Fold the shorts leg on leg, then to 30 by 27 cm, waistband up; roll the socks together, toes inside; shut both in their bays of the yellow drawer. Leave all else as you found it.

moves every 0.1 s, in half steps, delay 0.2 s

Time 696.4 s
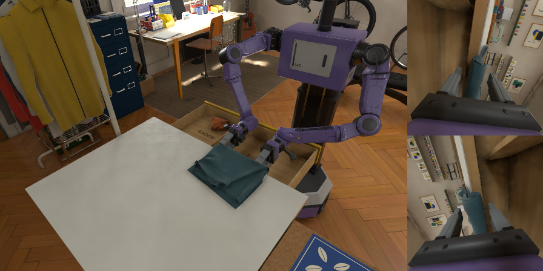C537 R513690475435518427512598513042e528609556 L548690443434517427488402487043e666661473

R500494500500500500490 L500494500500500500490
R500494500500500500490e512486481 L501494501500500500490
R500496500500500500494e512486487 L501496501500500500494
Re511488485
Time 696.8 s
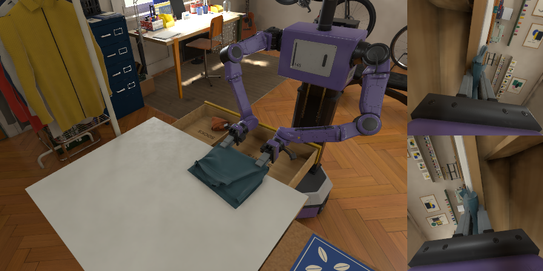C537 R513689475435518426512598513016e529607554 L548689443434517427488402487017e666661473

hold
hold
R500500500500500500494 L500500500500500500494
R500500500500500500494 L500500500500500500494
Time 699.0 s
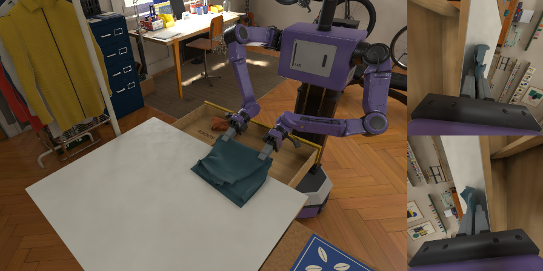C537 R516678476440543433529590532009e535580554 L551677443440543433471410468009e667654465

R510442512527500476500 L510444512526500475500
R510442512527500476500 L510442512525500476500
R512442511526500475500 L510442512525500476500
R512444511526500475500 L510444512527500476500
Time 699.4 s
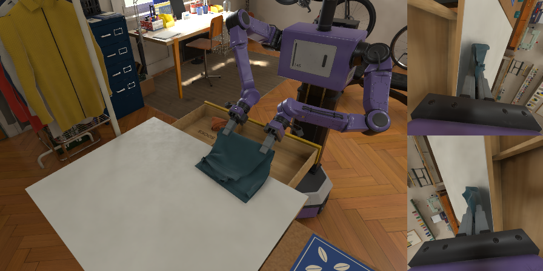C537 R517670477445558440539581543009e537570559 L553670445446558439462419456009e664650462

R510444512527500476500 L510444512527500476500
R509444511526500478500 L510444512527500476500
R509442508525500476500 L510444512527500476500
R510442507523500478500 L510444512527500476500
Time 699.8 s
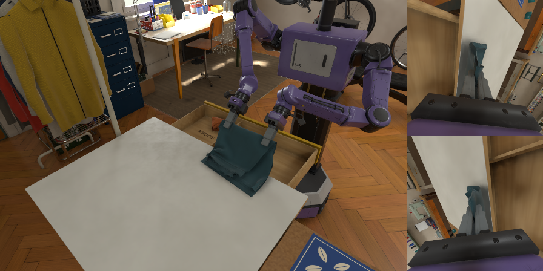C537 R519661480455575451550566556008e550554561 L554660447455574450451433445009e657640457

R512444508525500476500 L510444512527500476500
R513448512526500475500 L509446514526500475500
R513450515527500474500 L509448514525500476500
R515452516527498474500 L512450514525500476500
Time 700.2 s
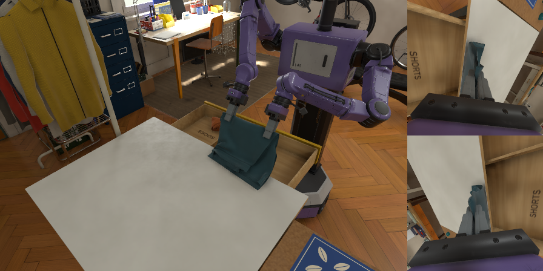C537 R520651481464585461557553563008e548552567 L556652448466586461443448436009e652631454

R515452516529498475500 L515450514526500478500
R515454516529498475500 L515452514527500476500
R515456516529500475500 L513454515527500476500
R515458516527500474500 L515456516527500476500
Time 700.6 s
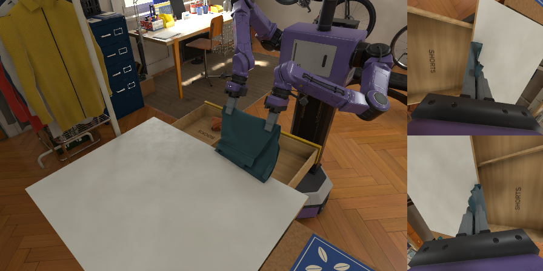C537 R522644483476594474563535569008e541555572 L558644451477594474438465430009e647622453

R516458515526500475500 L515458516526500478500
R515462516525500476500 L515460516526500478500
R516464515525500479500 L515464516522500479500
R513472515521500484500 L513470515519500482500
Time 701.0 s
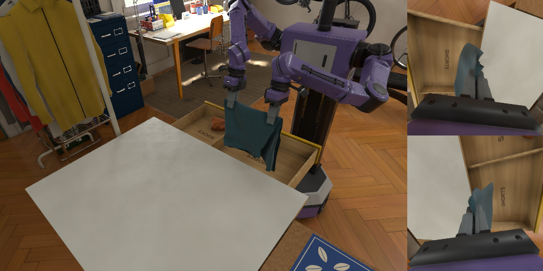C537 R524637485490599488566516573008e539557571 L560637453489599488434484426009e643613454

R512478511516500485500 L510476512515500487500
L507486507511500491500
R504492504
hold
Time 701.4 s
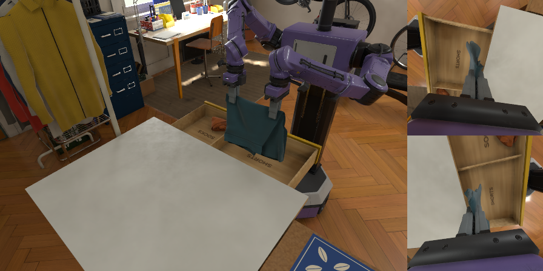C537 R526633487499600498567502574008e540558569 L562633455498600498434497425008e641607455

hold
hold
hold
hold
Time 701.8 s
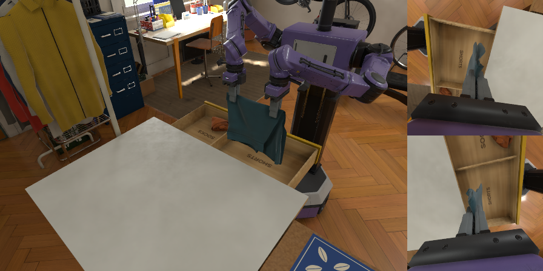C537 R527632488500600500567500574008e540558569 L562633455500600500433500425008e641607455

hold
hold
hold
hold
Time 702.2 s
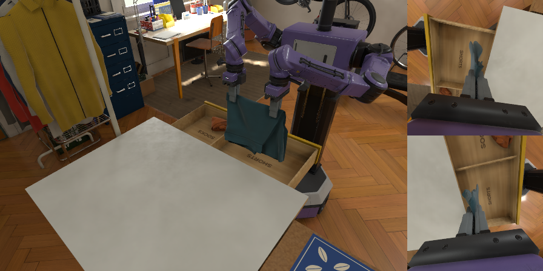C537 R526632488500600500567500574008e540558569 L562633455500600500433500425008e641607455

hold
hold
hold
hold
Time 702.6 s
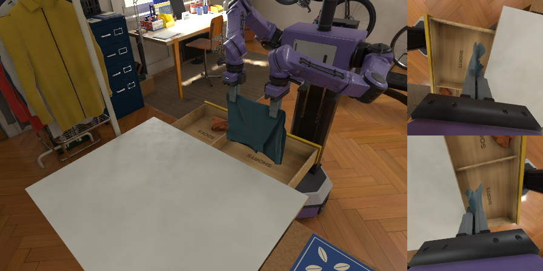C537 R526632488500600500567500574008e540558569 L562633455500600500433500425008e641607455

hold
hold
hold
hold
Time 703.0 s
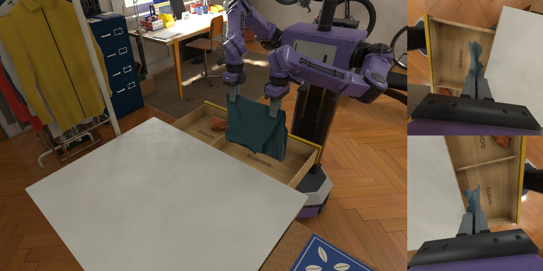C537 R526632488500600500567500574008e540558569 L562633455500600500433500425008e641607455

hold
hold
hold
hold
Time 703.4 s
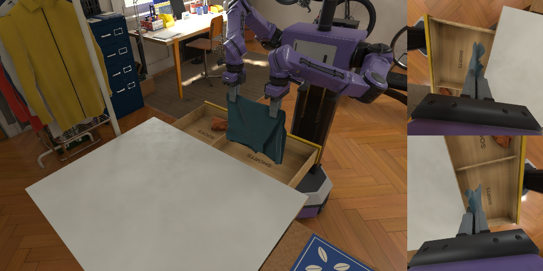C537 R526632488500600500567500574008e540558569 L562633455500600500433500425008e641607455

hold
hold
hold
hold
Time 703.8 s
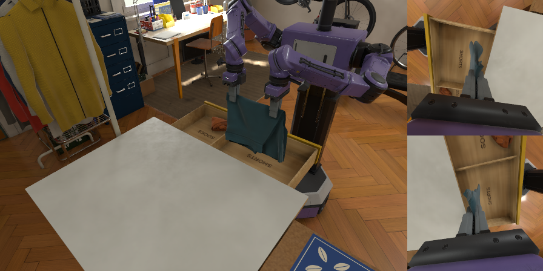C537 R526632488500600500567500574008e540558569 L562633455500600500433500425008e641607455

hold
hold
hold
hold
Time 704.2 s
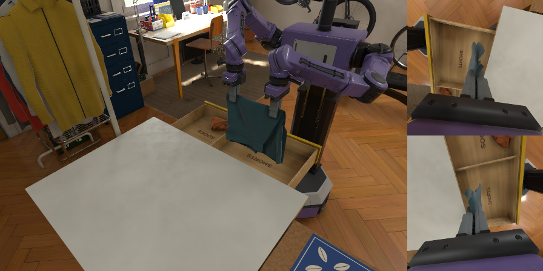C537 R526632488500600500567500574008e540558569 L562633455500600500433500425008e641607455

hold
hold
hold
hold
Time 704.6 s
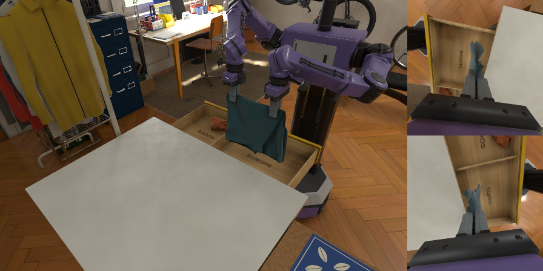C537 R526632488500600500567500574008e540558569 L562633455500600500433500425008e641607455

hold
hold
hold
hold
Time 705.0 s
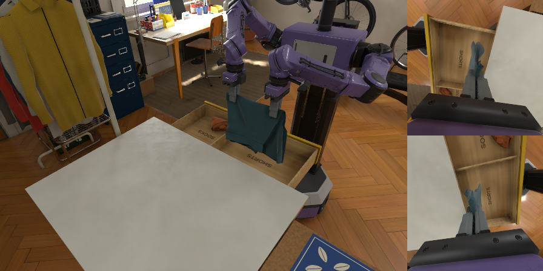C537 R526632488500600500567500574008e540558569 L562633455500600500433500425008e641607455

hold
hold
hold
hold
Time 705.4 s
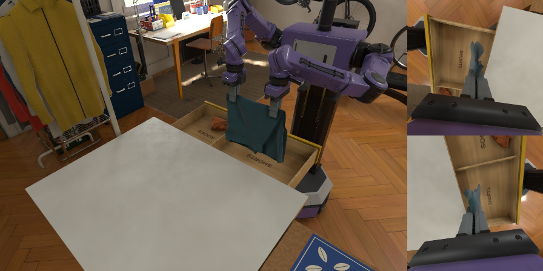C537 R526632488500600500567500574008e540558569 L562633455500600500433500425008e641607455

hold
hold
hold
hold
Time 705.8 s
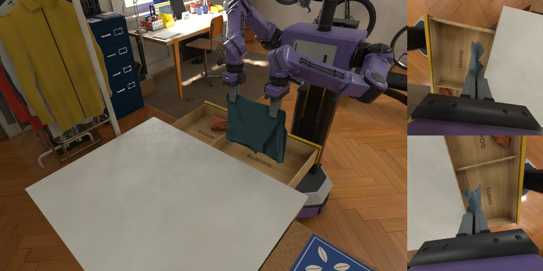C537 R526632488500600500567500574008e540558569 L562633455500600500433500425008e641607455

hold
hold
hold
hold
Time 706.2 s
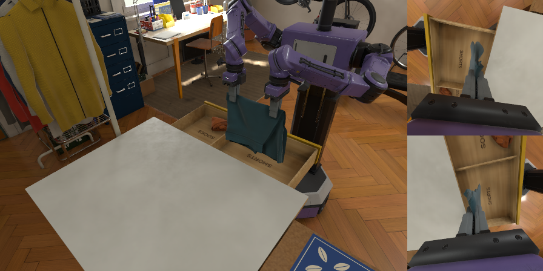C537 R526632488500600500567500574008e540558569 L562633455500600500433500425008e641607455

hold
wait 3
R500506500 L501504501
R500514500 L500514500
R499526501 L500524500
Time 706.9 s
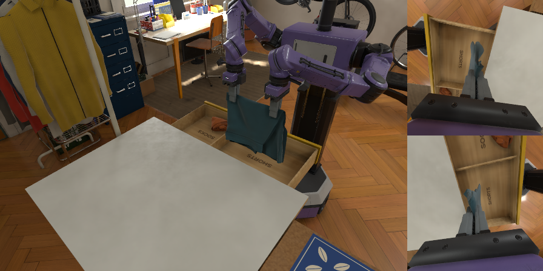C537 R526633488500600500567500574008e540558569 L562633455500600500433500425008e641607455

R499534501503498500500 L499534499501500499500
R499542499 L497540497
R497544497 L497544497
R496546496 L497546494
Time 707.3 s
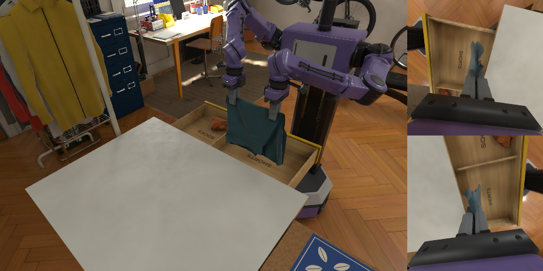C537 R526637488500600500567500574008e539559568 L562636455500600500434500425008e641609455

R496548496 L497548494
R494548495499500501500 L496548493499500501500
R493548493497500503500 L494548492497500503500
R491548492496500504500e488522492 L491548492
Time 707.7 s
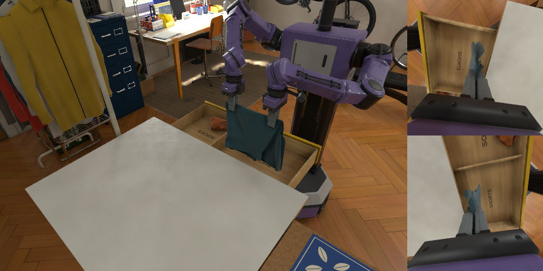C537 R525645487500600501566499575008e538562565 L561645454500600500434500425008e641614455

R490548490496500504500 L490548488496500504500
R488546486494500503500 L488546486496500504500
R485542484493500504500 L485542484493500504500
R479538478 L481538477
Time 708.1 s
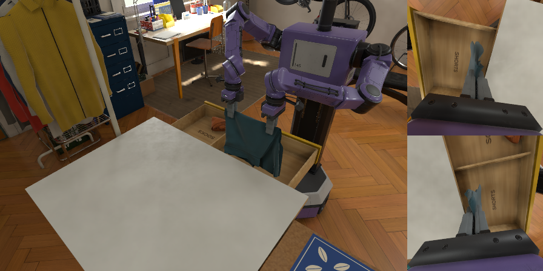C537 R524653485498600499567502575008e536566563 L559653452498600498433497425008e641620456

R475532471495500506500 L475534471494500503500e485522519
R473530470496500504500 L473530470496500504500e485520519
R476530473496500504500 L476530473496500504500
R488532486499500501500 L488532486499500501500
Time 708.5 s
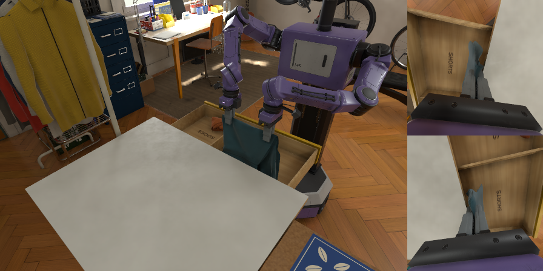C537 R520658481496600496566506575008e536570559 L556659449496600496434494426008e639623459

R501534501503500497500 L503534503503500497500
R515532516504500496500 L516532518505500494500
R524530527505500494500 L525530526505500494500
R528524534507500496500 L530524533507500496500
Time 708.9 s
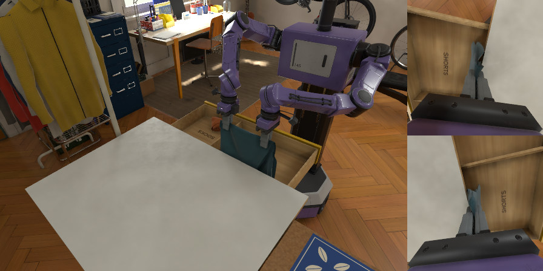C537 R519663480496600496566506575008e536573557 L554663447496600496434494426008e638625460

R531520537507500496500 L532520536506500497500
R533516538 L534516537504500496500
R533514538504500496500 L534516537504500496500
R534514537 L534514537
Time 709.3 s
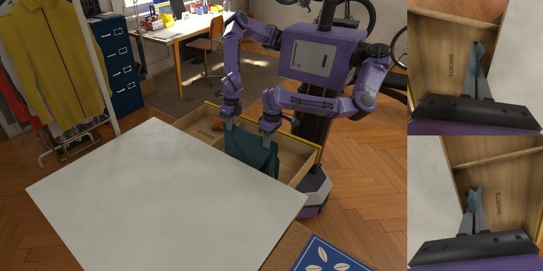C537 R524668485499600499566502575008e535572559 L559668453499600499433498425008e642629459

R533514538503500497500 L534514537
R532514536 L531514534
R530512533 L530514533
R524510527e496492513 L524512527501500499500
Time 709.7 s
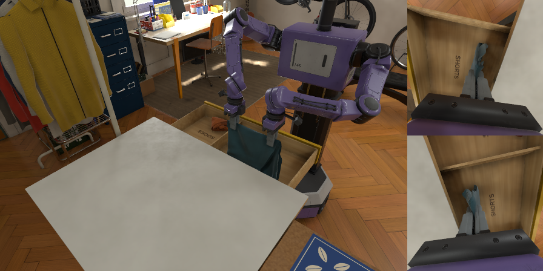C537 R528670490500600500566500575008e535570561 L564670458500600499433499425008e646631458

R518508522 L521508522
R512504514
hold
L503500503
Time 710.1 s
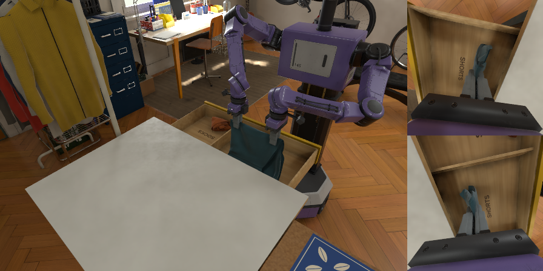C537 R532672494500600500567500575008e535568563 L568672462500600500433500425008e649634457

R501500501
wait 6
R500504500 L500504500
R500510500 L499510499
R499518499 L499518499
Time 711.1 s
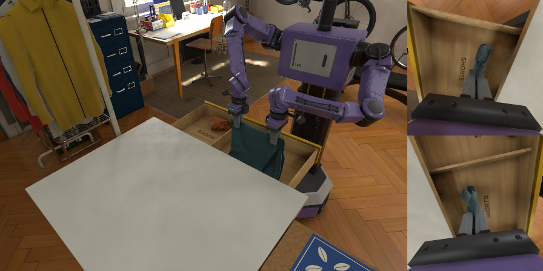C537 R533672495500600500566500575008e534568563 L568672462500600500433500425008e650635457

R499524499 L497524497
R497528497 L497528497
R497532497 L497530497
R497532497 L497530497
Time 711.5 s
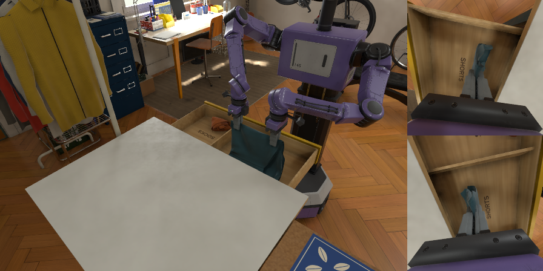C537 R532674495500600501566499575008e534570562 L568674462500600500433500425008e650636458

R498530496 L498530496
R498526496 L498526496
R499520499 L497520497
R499512499 L499512499
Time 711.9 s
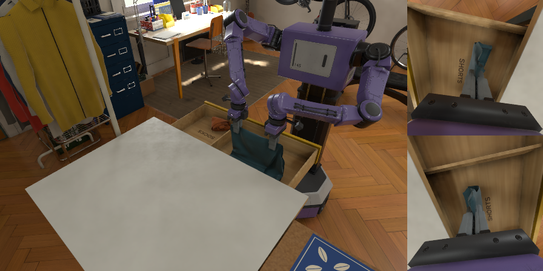C537 R532679494500600501567499575008e534572560 L567679462500600500433500425008e650638459

hold
hold
hold
hold
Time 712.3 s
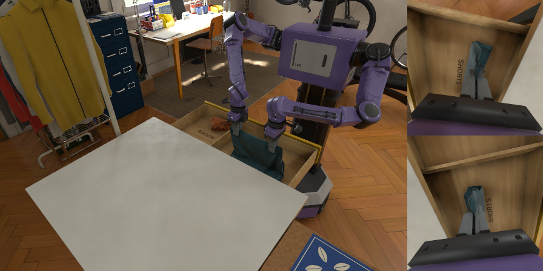C537 R532682494500600501566499575008e534574559 L567682461500600500433500425008e650639460

Re492506506
Re483514512
Re477520519
R503500506499500501500 L504500504
R509500511e486506517 L509500511499500501500
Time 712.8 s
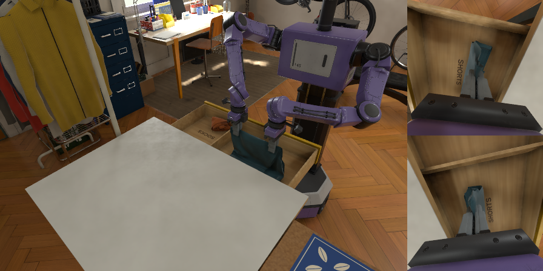C537 R532682494500600500566500575008e532576560 L567682461500600500433500425008e650639460

R518502519497500503500 L518502519
R525504526 L526504527497500503500
R528508532497500503500 L530508533497500503500
R531510534497500503500 L532510536497500503500
